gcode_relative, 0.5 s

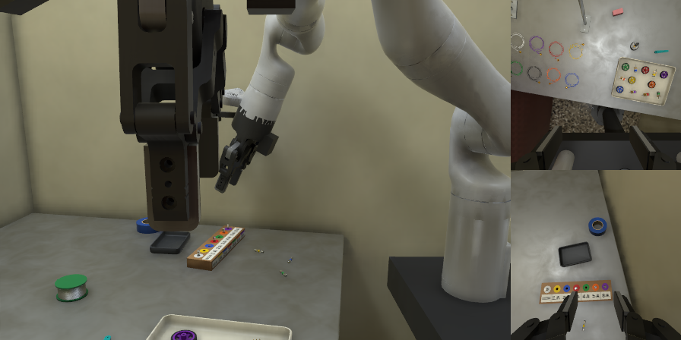R 480 -492 136, 39 -15 -91, -34 -94 1, 50. L 454 165 307, 0 0 -100, 0 -100 0, 85. Camera 416 404 368, 1 -97 -23, -100 -1 0

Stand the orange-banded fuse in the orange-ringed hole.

M2
